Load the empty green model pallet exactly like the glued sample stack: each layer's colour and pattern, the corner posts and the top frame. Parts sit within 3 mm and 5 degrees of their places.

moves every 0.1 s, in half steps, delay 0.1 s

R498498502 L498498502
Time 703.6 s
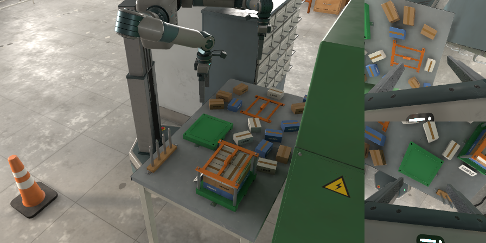C538 R514699563500600500481500402128e441599533 L596695661500600500519500598128e578643743

B500498497
B501494490
B503488479
B505481469
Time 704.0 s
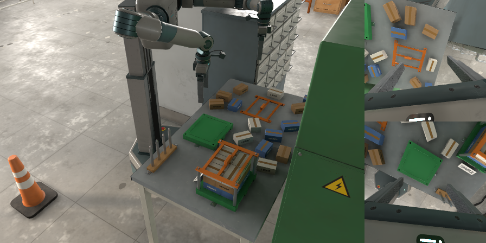C538 R511699561500600500479500402128e439599532 L596695657500600500521500598128e578643740

B505475459
B506470449
B507465441
B508461434
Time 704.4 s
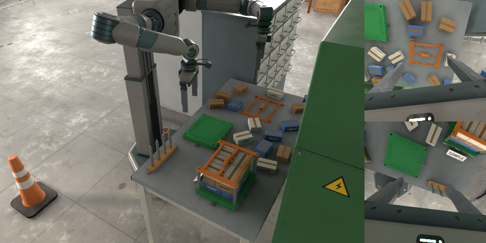C538 R493699541500600500466500406128e420599524 L589696626500600500534500594128e582643714

B507457428
B507454423
B508452420
B509452418
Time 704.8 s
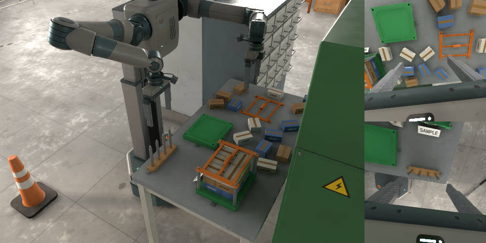C538 R452699512500600500444500417128e373599513 L566695571500600500556500583128e580643653

B508451418
B508452419
B508453422
B508456425
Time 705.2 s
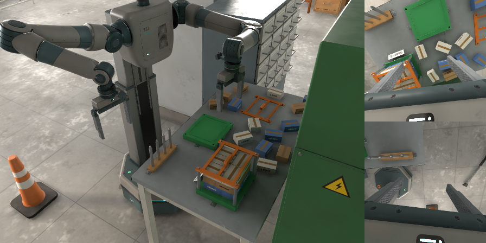C538 R412700496500600500428501430128e340599513 L536695529500600501572500570128e570643614

B507459430
B507463437
B506467445
L504498506 B506473454
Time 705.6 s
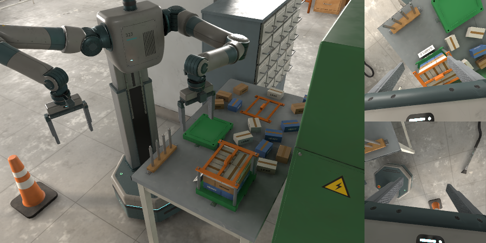C538 R372699489501600500416501446128e304599520 L500695497500600501584499554128e549643571

B505479463
B503485473
B502491484
R502496506
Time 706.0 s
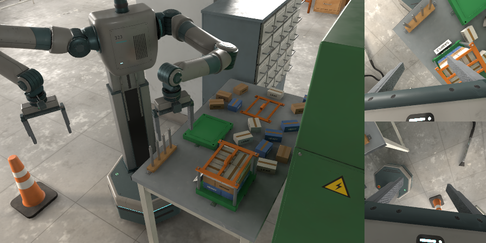C538 R351699488501600500411501455128e283599527 L479695483500600500589499545128e533643549

hold
hold
hold
hold
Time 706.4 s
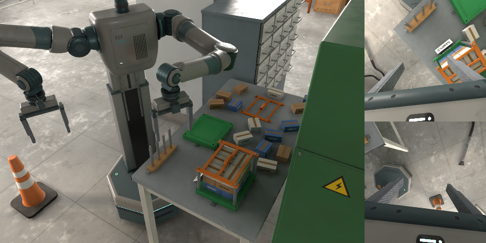C538 R352699488500600500411500455128e283599527 L480695483500600500589500545128e533643548

hold
hold
hold
L510492508500498500500
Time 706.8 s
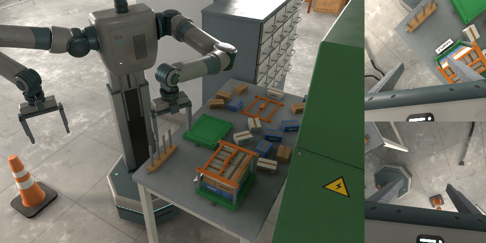C538 R351699488500600500411500455128e283599527 L479695483500600500589500545128e533643548

L518488514500496500500e514482508
L540494526500492500500e538474524
L566506541500486500500e562480543
L593522557500480500500e581506563
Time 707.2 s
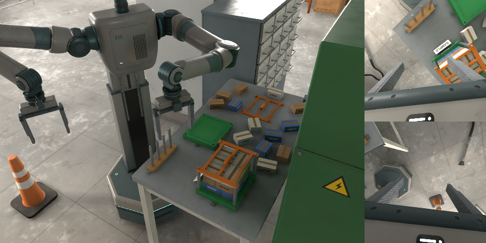C538 R351699488500600500411500455128e283599527 L484695486501600500587499548128e538640552

L611532569500476502500e591524577
L621538573500472502500e595528589
L625544577500472500500
L625546577500472500500
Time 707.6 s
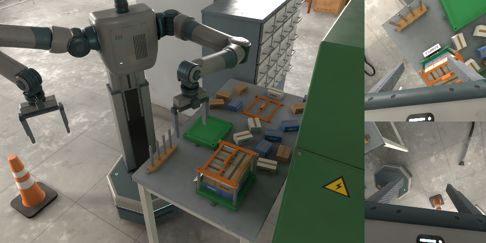C538 R352699488500600500411500455128e283599527 L500700495500600500581500559128e549642561

L625544577500472500492
L625544577502472500500
L625544577502472500490
L625546579502472500500
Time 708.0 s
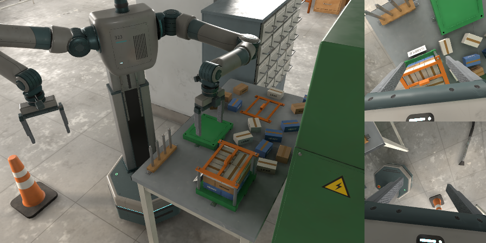C538 R352699488500600500411500455128e283599527 L519707507500600500571500570111e562646578

L627544577500472500489
L625544577500472500500
L625544577500472500488
L625544577500472498500
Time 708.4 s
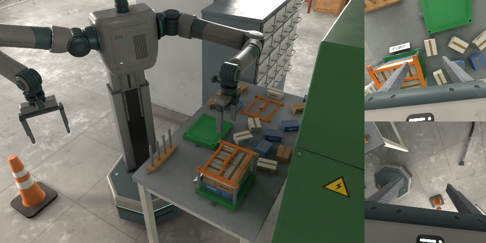C538 R352699488500600500411500455128e283599527 L539714520499600500559500580088e572650596

L627544577500470498491
L627544577500472498500
L627544577500472500493
L625544577500472500500
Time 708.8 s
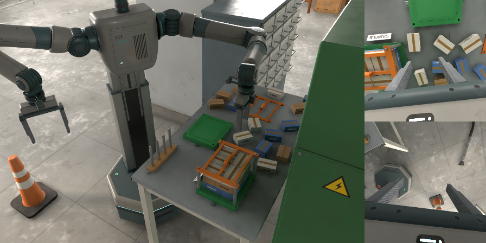C538 R352699488500600500411500455128e283599527 L559722532500600500546500589072e577652613

L625544575500472500500
L625544575500472498500
L625544575500472498500e507498568
L625544577500472498500e505496562
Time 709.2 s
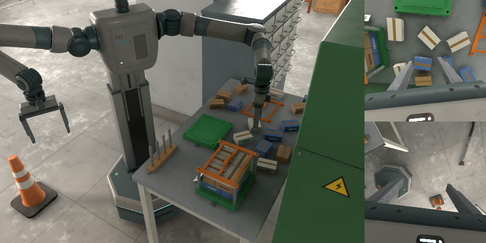C538 R352699488500600500411500455128e283599527 L578729544500600500532500595072e579653627

L625544577500472500497
L625544577500472498500
L625544577500470498500
L625544575500470498500
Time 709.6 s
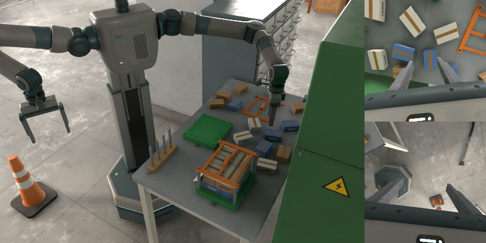C538 R352699488500600500411500455128e283599527 L600737557499600500515500599069e580653638

L625542575498472498500
L621542573498472498500
L615540571500474498500
L599540561500478498500
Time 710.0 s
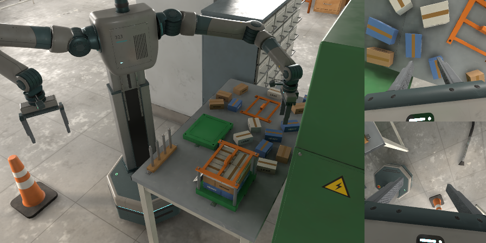C538 R352699488500600500411500455128e283599527 L617744568499600500501500600069e579654641

L579538549500482498500
L554534535500488498500
L532528520
L514516512500496498500
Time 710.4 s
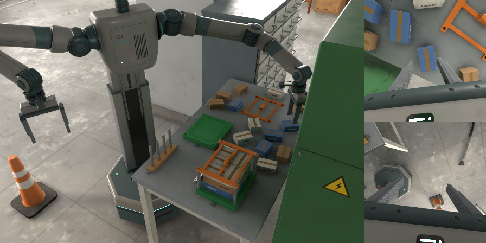C538 R352699488500600500411500455128e283599527 L630750575499600500492500600069e579657639

L506508506
hold
L500498502
hold
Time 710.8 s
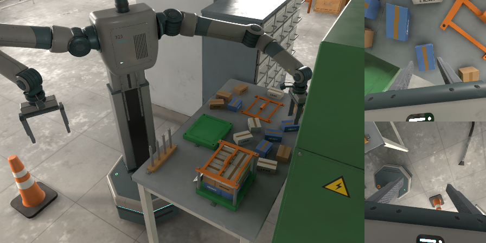C538 R352699488500600500411500455128e283599527 L631752576500600500490500600069e579658639

hold
hold
hold
L496496502
L496494502
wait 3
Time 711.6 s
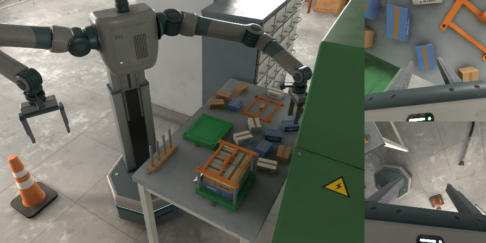C538 R352699488500600500411500455128e283599527 L631751576500600500490500600069e579658639

hold
L498510502
L496524502
L496542504
L496550502
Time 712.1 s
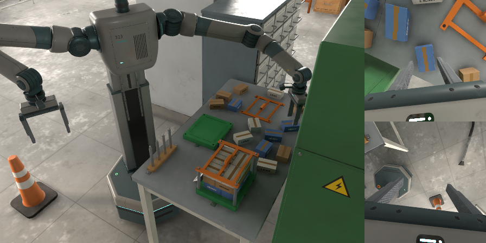C538 R352699488500600500411500455128e283599527 L631753576500600500490500600069e579658639

L498550502
L496544502500502498500
L498530502
L498518502
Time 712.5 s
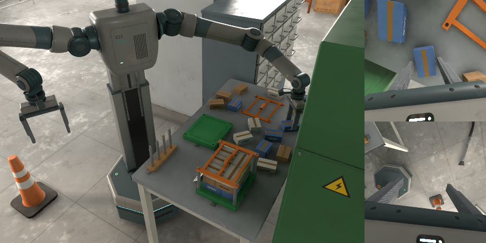C538 R352699488500600500411500455128e283599527 L630761576500600500491500600069e578662636

L498508502500500500500
hold
hold
L498498500500500500473
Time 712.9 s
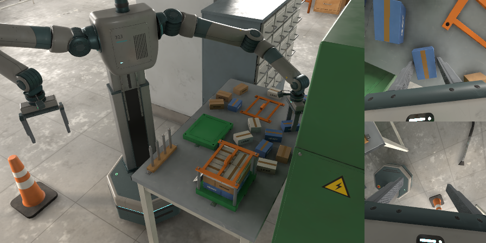C538 R352699488500600500411500455128e283599527 L630763577500600500491500600069e577663636

hold
hold
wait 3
L498488502
L496474502
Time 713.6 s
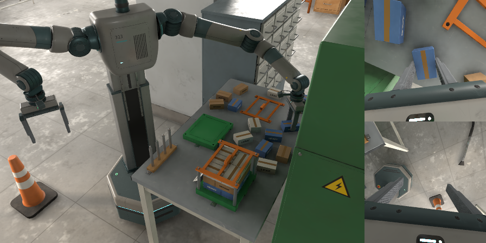C538 R352699488500600500411500455128e283599527 L630763576500600500491500600055e577664635

L486450502500502500500
L470428502500504500500
L440416503500510500500
L412416503500514500500
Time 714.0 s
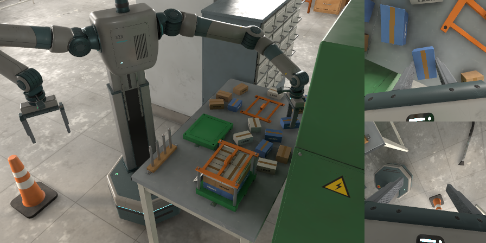C538 R352699488500600500411500455128e283599527 L628756576501600500492500600055e578660639

L386426503500518502500
L370440503500520502500
L360454500500522502500e499466552
L356464500500522502500
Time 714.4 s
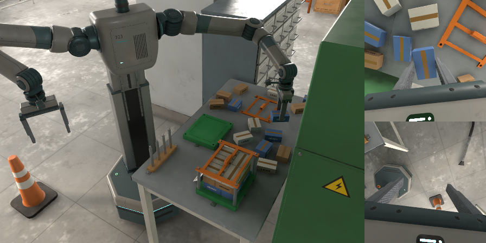C538 R352699488500600500411500455128e283599527 L608744576501600500503500600055e579652653

L354472502500522502500
L352480502500522502500
L352484502500524502500
L352488502500524502500
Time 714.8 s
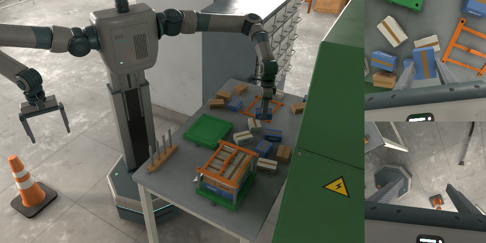C538 R352699488500600500411500455128e283599527 L588741576502600500514500599055e578649657

L352490502500524502500
L350492502500522502500
L352494502500522502500
L352494502500524502500
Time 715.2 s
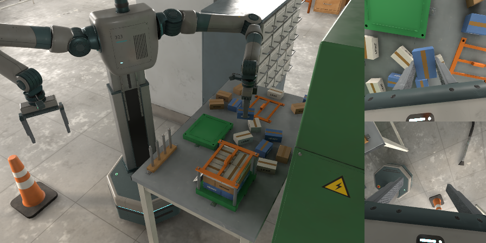C538 R352699488500600500411500455128e283599527 L565740575501600500526500596055e578650657

L352496500502524502500e505522448
L352500502502524502500
L354504500500522502500
L356510502500522502500
